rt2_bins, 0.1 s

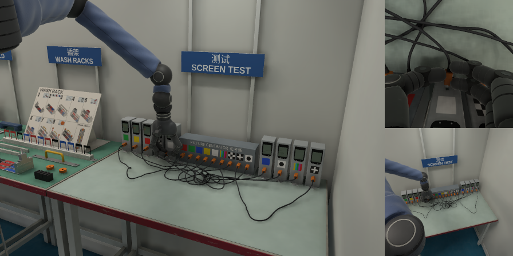R 614 -629 36, 11 -6 -99, 47 88 0, 5, tips 0 -15 159, 15 10 159, -15 13 160. Base. Camera -601 -590 543, 95 -12 -30, -12 -99 2

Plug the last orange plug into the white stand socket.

0 130 127 128 128 128 128 255 128 128 128 128 128 128 128 128 128 128 128 128
